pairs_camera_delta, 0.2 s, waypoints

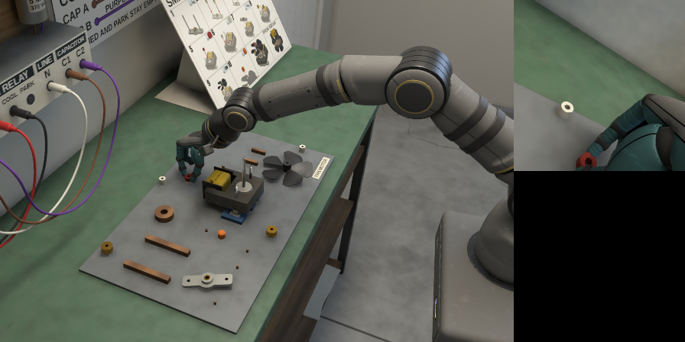R -139 6 1136, -14 84 52, -75 -43 50, 5, tips 13 26 105, 13 50 105, 5 37 59. Base. Camera 1608, 3 -77 -63

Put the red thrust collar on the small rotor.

position x=+2 y=-14 z=-13 grip=-5 thumb thumb_x=+1 thumb_y=+6 thumb_z=-2 index index_x=+1 index_y=-6 index_z=-2 middle middle_x=+0 middle_y=+0 middle_z=-1 | base forward=+0 left=+0 turn_left=+0.0
